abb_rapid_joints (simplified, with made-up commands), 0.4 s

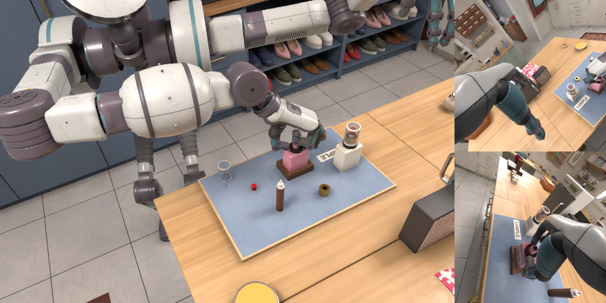R joints 138 -4 -90 96 -94 53 -154, 524 418 967, 1 2 -100, 19 98 2, 19, tips 24 31 134, 26 84 135, 9 56 79. L joints -32 84 121 96 93 -106 1, 456 699 1233, 0 0 -100, -100 0 0, 119, tips 21 14 152, 30 -130 154, 6 -130 154. Torso joints 287. Camera 1145 214 1606, -71 3 -70, 13 99 -8
T_ROB_R: MoveAbsJ [137.9,-3.7,-89.7,96.2,-94.0,53.1,-154.0], v10, fine, tool0;
T_ROB_R: g_MoveTo 18.5;
T_ROB_R: Set_thumb [24.1,30.7,133.9];
T_ROB_R: Set_index [25.8,83.7,135.4];
T_ROB_R: Set_middle [8.8,55.6,78.9];
T_ROB_L: MoveAbsJ [-32.1,84.0,120.6,95.9,93.3,-105.6,0.8], v10, fine, tool0;
T_ROB_L: g_MoveTo 119.0;
T_ROB_L: Set_thumb [21.4,13.5,151.9];
T_ROB_L: Set_index [30.0,-129.6,153.6];
T_ROB_L: Set_middle [5.8,-130.1,154.5];
Set_torso [286.8];

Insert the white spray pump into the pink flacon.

T_ROB_R: g_MoveTo 28.3;
T_ROB_R: Set_thumb [24.1,25.9,132.8];
T_ROB_R: Set_index [24.2,91.7,135.2];
T_ROB_R: Set_middle [8.8,55.3,87.4];
